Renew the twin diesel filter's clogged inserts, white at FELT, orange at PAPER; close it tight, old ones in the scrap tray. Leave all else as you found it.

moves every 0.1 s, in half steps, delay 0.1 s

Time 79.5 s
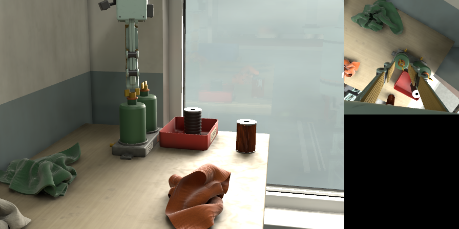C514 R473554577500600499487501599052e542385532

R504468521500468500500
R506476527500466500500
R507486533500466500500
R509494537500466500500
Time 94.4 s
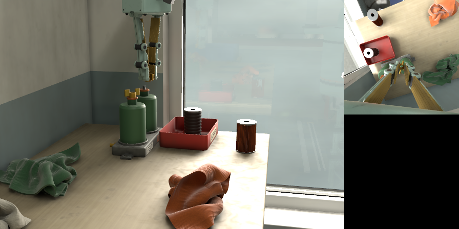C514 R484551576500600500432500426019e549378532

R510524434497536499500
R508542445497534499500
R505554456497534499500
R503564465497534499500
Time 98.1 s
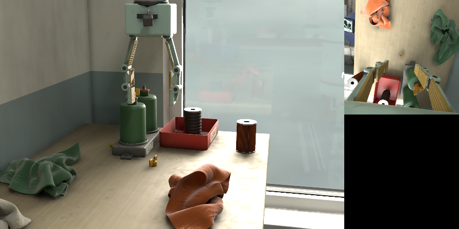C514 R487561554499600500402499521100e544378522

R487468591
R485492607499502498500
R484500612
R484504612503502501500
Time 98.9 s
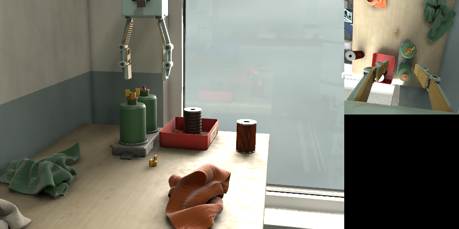C514 R481554593500600498403501522100e547387542

R491568563
R493582533
R498588511
R503572501
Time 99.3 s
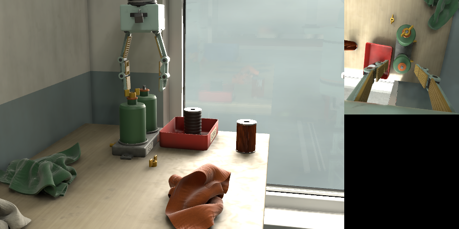C514 R479567607501600497403502523100e543401553

R502550499
R500522500504500502500
hold
hold
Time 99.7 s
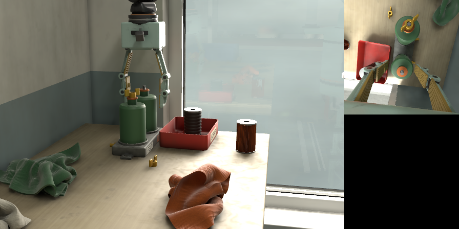C514 R480578607500600499403501523100e540407555

hold
R500500500500500500460
R500500500500500500460
R500500500500500500460
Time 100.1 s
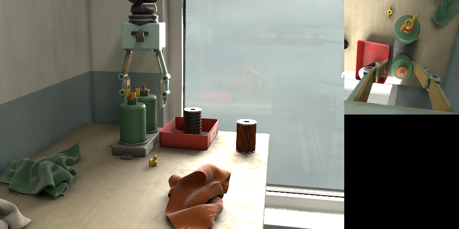C514 R480578607500600499403500523100e540406555

R500500500500500500460
R500502500500500500460
R502500499500500500490
R500500500500500500490
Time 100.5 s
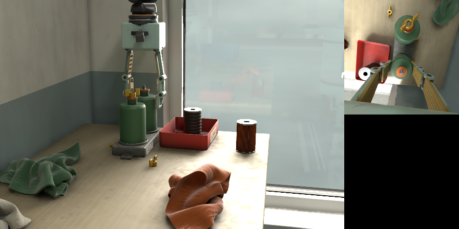C514 R480578607500600499403500523076e540406555

R500500500500500500490
R500486500
R500462500
R500428500
R500400500
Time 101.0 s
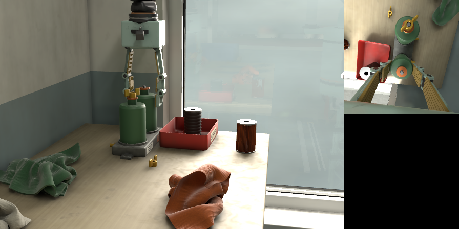C514 R480575607500600500403500523076e541404554

R500384500
R500380500
R504390495
R511402484
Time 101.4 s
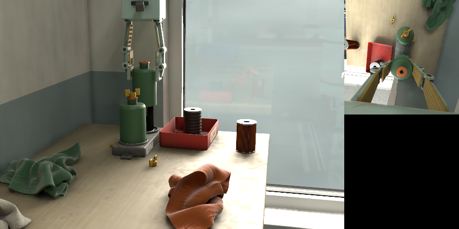C514 R480553607499600500403499523076e548391548

R525424460
R541452434
R549492421
R547530422
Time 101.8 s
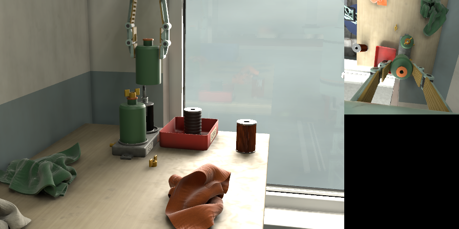C514 R485537599499600500403499523076e555378540

R545562429
R542578432
R541580434
R541580434
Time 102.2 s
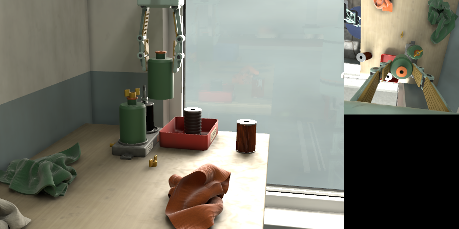C514 R494548584499600500403499523076e556375535

R542580435
R542578435
R538580440
R529584453
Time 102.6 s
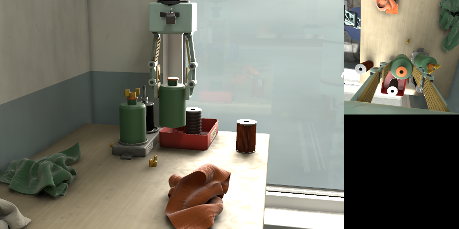C514 R502565571499600500403499523076e551378534

R518578472
R509562487
R502542496
R500526500
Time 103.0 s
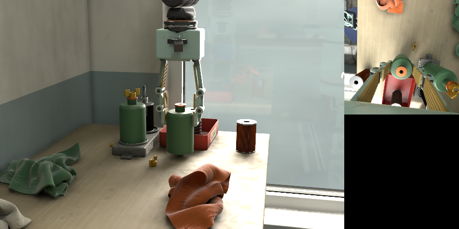C514 R507581563500600500403500523076e543388537

R500512500
hold
hold
R500500500500500500512
